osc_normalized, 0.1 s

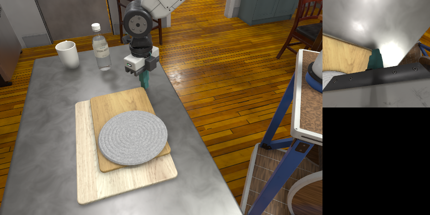R 819 286 862, 0 0 -100, -21 -98 0, 0. Camera 499 794 1320, 33 -65 -69, -90 -44 -2

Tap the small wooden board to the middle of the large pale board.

[0.003, 0.009, 0.006, 0.000, 0.000, 0.000, 1.00]
